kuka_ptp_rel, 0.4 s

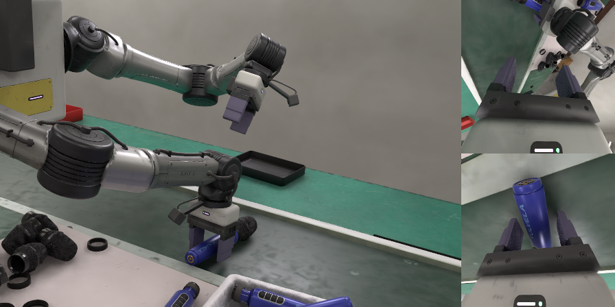R joints 74 -10 -102 65 78 -80 -5, 477 155 12, 0 -7 -100, -99 10 0, 62. L joints 42 61 -25 112 106 -97 -125, 436 310 249, -7 -56 -83, 20 -82 54, 72. Torso joints 279. Camera 985 -750 581, -44 84 -32, 87 48 7

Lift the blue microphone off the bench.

R: PTP_REL {A1 -0.04, A2 -0.08, A3 0.02, A4 -0.13, A5 -0.02, A6 -0.01, A7 -0.03}
R: GRIP(3.9)
